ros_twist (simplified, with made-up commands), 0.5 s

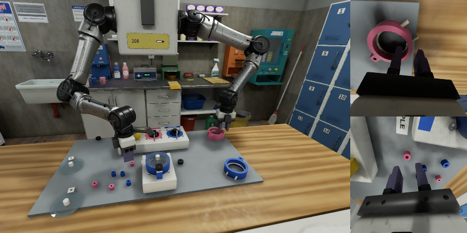R 434 -121 74, 0 0 -100, 94 34 0, 31. L 260 390 67, 0 0 -100, 16 99 0, 29. Base. Camera 1000 -37 504, -89 18 -42, 19 98 2

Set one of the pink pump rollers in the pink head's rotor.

right_twist: {linear: {x: 0.000, y: 0.000, z: -0.034}, angular: {x: 0.00, y: 0.00, z: 0.01}}
right_gripper: {position: 0.031}
left_twist: {linear: {x: 0.000, y: 0.000, z: 0.000}, angular: {x: 0.00, y: 0.00, z: 0.00}}
left_gripper: {position: 0.029}
cmd_vel: {linear: {x: 0.000, y: 0.000}, angular: {z: 0.000}}
